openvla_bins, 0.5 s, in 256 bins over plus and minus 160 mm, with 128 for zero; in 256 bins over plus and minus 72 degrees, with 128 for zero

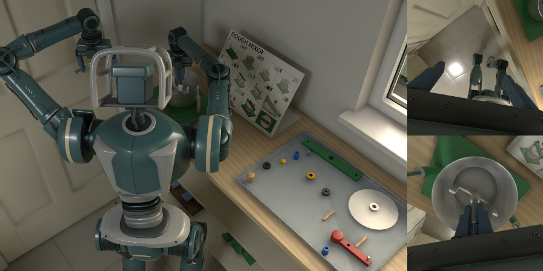R -101 -255 1950, 1 68 73, 100 6 -6, 11. L -381 -242 1645, 1 69 73, 100 6 -7, 110. Base. Camera 2203, -1 -69 -73

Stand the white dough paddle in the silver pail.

128 135 135 128 128 128 0 128 128 128 128 128 128 255 128 128 128
